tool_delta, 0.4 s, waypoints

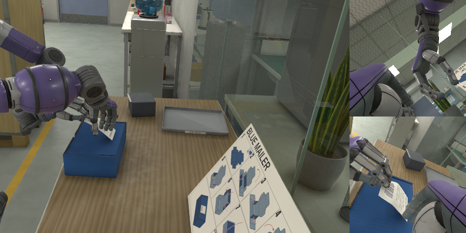R -201 481 896, -8 100 3, 28 0 96, 30, tips 15 25 124, 21 69 125, 4 70 125, -12 70 121. L -262 482 975, 93 36 -1, -36 92 13, 0, tips 15 -43 124, 20 -54 125, 3 -52 125, -12 -46 120. Base. Camera 636, 3 42 91, 100 -8 0

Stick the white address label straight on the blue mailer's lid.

R525567528501499484499t500501500m500500500 L504533500500500500500t501483493i500511496m501508496r500501499 B500500500
